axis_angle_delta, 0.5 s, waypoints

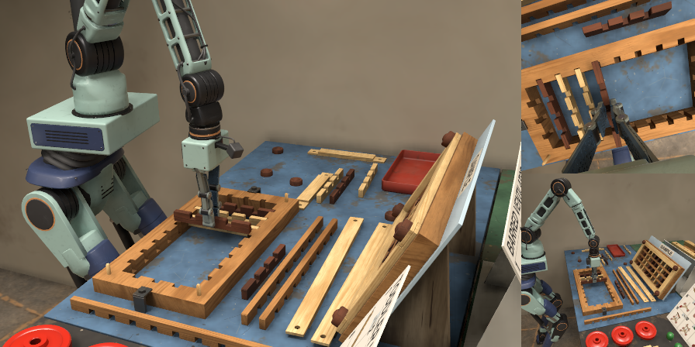R 387 -193 67, 0 0 -100, -12 -99 0, 11. Base. Camera 871 -1296 658, -29 88 -38, 95 30 -3

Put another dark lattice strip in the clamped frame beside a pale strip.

position: 0.0 0.0 -0.6; rotation: -0.18 0.64 0.74 0.6; gripper: 0.0
